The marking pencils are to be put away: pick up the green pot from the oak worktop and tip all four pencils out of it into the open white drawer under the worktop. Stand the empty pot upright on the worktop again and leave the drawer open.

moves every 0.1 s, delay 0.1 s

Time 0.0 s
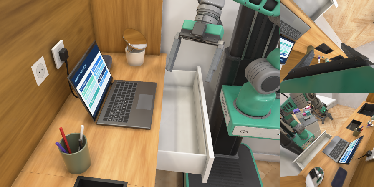C537 R533591387469581450584499446110e627564443

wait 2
R498500498498503498500
R494500495496507495500
R490500493494512493500
R486500490491516490500
R483500488488521487500
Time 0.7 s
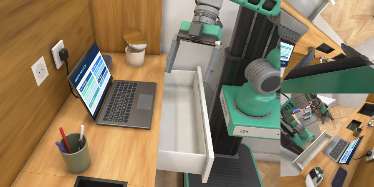C537 R529591385469580448576488436110e624563442

R478501486486525484500
R475501484484529481500
R471503483482532479500
R467505483481535477500
R464507483480537476500
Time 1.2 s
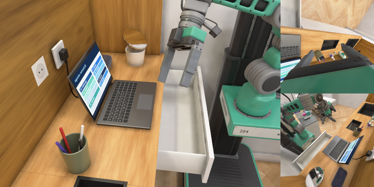C537 R516592377468575443525448418110e615561441

R461510484479540475500
R459513485478541474500
R458515486477542473500
R458518488477542474500
R458521491478542475500
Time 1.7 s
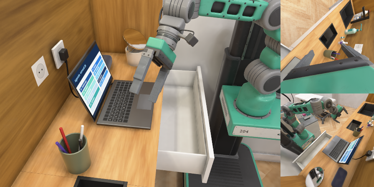C537 R495599369460570441442430457110e604562438

R460523493478541476500
R462524495479540478500
R465525497480538480500
R469525499481535482500
R472524501482532485500
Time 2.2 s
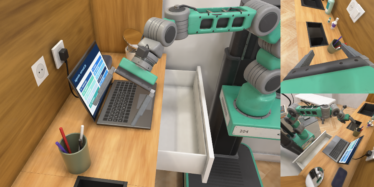C537 R475612366448568448415462536110e595566434

R476522502484528488500
R481519503487525490500
R484517503489521491500
R487513502491517494500
R491511502493512496500
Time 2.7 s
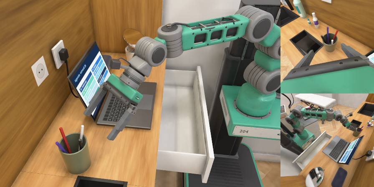C537 R464623367440567457437494578110e590569430

R495507502496508498500
R497503501498504499500
hold
hold
R499501500
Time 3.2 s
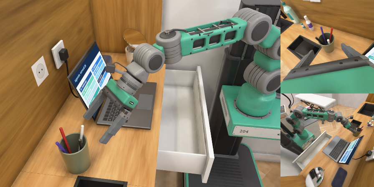C537 R462625367438567459445500584110e590570430

R493507495
R486515490
R480520486
R479521484
R479521485
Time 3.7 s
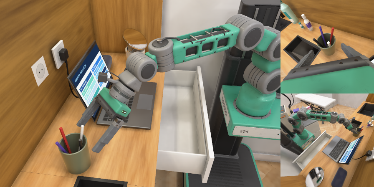C537 R454633362438567459445500584110e581576426

R481520486
R483518488
R484516490
R488511493
R493508495
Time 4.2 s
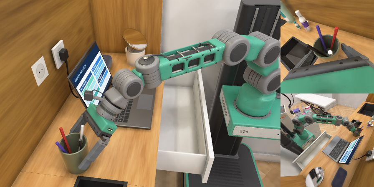C537 R445642356438567459445500584110e572586421

R497503497
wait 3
R500500500500500500460
R500500500500500500460
R500500500500500500460
hold
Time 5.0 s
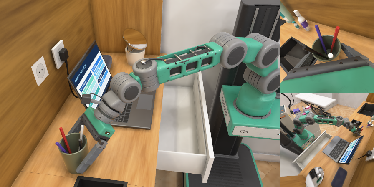C537 R444643355438567459445500584107e571587421

R500500500500500500460
R500500500500500500460
R500500500500500500460
R500500500500500500490
R500500500500500500490
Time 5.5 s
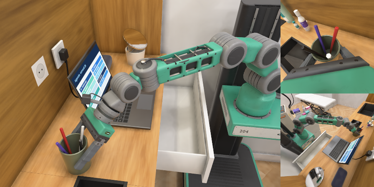C537 R444643356438567459445500584082e571587421

R500500500500500500490
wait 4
R501491500
R502481501
R506468504
R512463509501499500500
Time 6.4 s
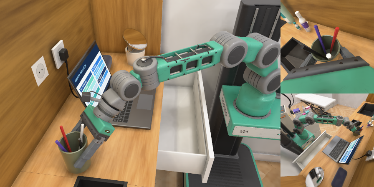C537 R445639356438567459445500584082e573584421

R523463516504498500500
R532469522507496499500
R539478527511494497500
R541485531514492496500
R543492532515492496500
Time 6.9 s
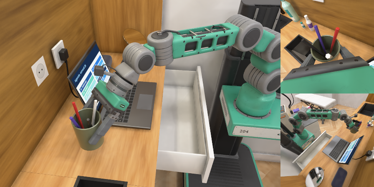C537 R460623366442573463439491579082e587570428

R544495533514492496500
R545499535514493495500
R544501536514493494500
R544504536514493494500
R544506537513494494500
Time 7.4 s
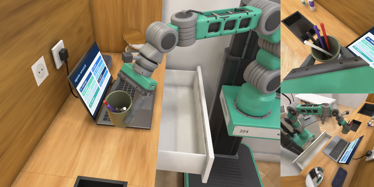C537 R483622384452584475428478566082e605561435

R544506538513494494500
R543507539513494494500
R542510540513495494500
R541511540512496494500
R540512541512496494500
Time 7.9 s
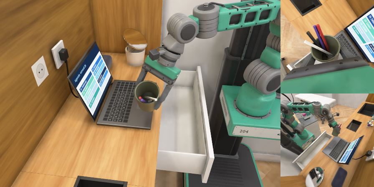C537 R506626404462592490419472552082e622558441

R540514542512495494500
R538515542512496493500
R537516543512496493500
R535518543512496493500
R534519544512497493500
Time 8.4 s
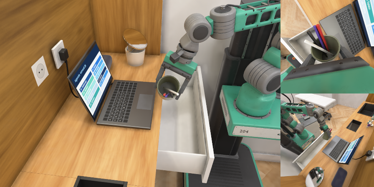C537 R527634426472596506412472539082e635558446

R532521544512497493500
R530523545512497494500
R528524545512498494500
R526526546512498493500e504503500
R523528546513498493500e499503498
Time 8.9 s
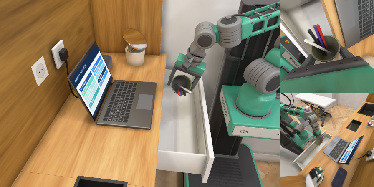C537 R543646449482595524408475529082e642560447

R520529544512498493500e495502496
R515525537510499494500e492500496
R510520528508499496500e492500496
R505510515e495500498
R502503506e498500499
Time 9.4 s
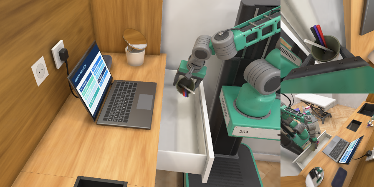C537 R551659468490591539405480522082e639560445

Re499500500
hold
R500500500501500499500
R501506504505499497500
R501513508509499495500
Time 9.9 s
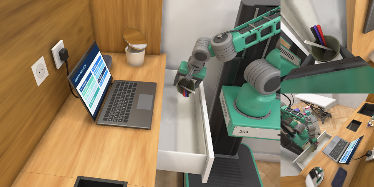C537 R551659469491591541404481522082e637560445

R502519512512499493500
R503522514515499492500
R503521514517499492500
R503518513517499492500
R502516513517499492500
